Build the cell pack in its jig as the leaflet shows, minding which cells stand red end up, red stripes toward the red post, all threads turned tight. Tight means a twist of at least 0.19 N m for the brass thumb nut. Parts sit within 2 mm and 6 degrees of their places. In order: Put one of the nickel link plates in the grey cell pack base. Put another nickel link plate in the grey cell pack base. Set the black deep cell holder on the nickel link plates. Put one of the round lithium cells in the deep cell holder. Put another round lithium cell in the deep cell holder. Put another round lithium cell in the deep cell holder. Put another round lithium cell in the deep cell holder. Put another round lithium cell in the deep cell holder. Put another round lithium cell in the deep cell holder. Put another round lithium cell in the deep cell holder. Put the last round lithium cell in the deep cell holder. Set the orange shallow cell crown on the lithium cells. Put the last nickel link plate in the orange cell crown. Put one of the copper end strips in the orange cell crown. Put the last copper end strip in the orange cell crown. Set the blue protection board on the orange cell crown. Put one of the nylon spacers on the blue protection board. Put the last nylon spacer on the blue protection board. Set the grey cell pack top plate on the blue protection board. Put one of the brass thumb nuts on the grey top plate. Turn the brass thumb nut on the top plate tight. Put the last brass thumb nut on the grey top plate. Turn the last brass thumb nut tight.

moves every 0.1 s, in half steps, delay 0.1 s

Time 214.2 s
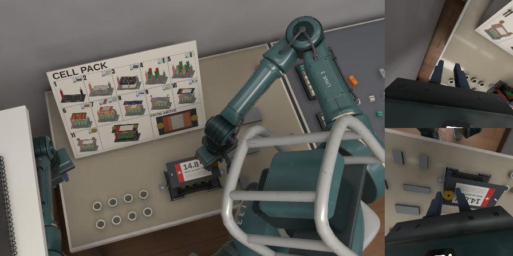C565 R520815370498600499435498424033e571729417 L413812357501600501587499550026e433750284

R500498500500390500500
R500500500501388498500
R500500500503390500500
R500500500502398501500e495488496
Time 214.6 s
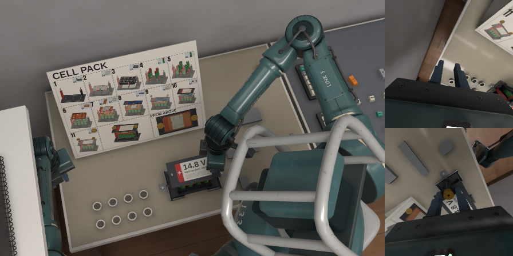C565 R520815369499600499512499401033e570728416 L413812357501600500587499550026e433750284

R500500500500436500500
R500500500500476500500
hold
R500500500500500500467
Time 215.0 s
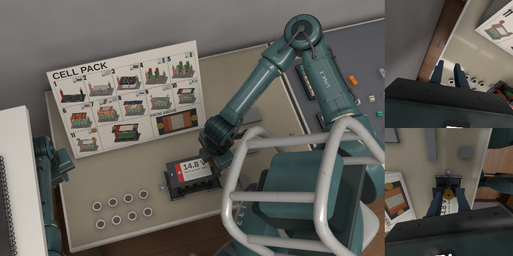C565 R520815369499600499549500413033e570727416 L413812357501600501587499550026e432751284

hold
hold
hold
hold
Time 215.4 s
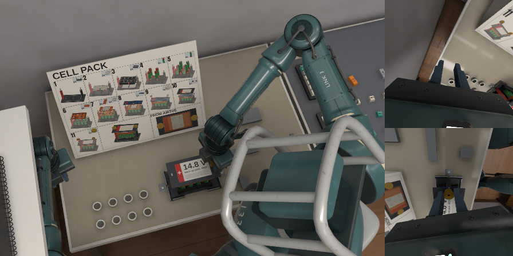C565 R520815370499600499549500413024e570727416 L413812357501600500587499550026e432751284

hold
R500502500500508500500
R500502500500546500500
R500502500498588499500
R500502500498608499500e503508503
